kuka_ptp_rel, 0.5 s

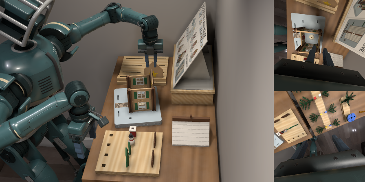R joints 117 62 -93 101 -73 108 -139, 423 -322 328, 0 0 -100, 0 -100 0, 84. L joints 97 61 -85 101 -84 101 -35, 451 313 239, 0 0 -100, 97 24 0, 24. Torso joints 392. Base. Camera 902 -1099 1202, -28 75 -60, 95 31 -6

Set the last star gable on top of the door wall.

L: PTP_REL {A1 0.59, A2 5.54, A3 -1.30, A4 0.44, A5 -0.53, A6 -0.60, A7 -24.72}
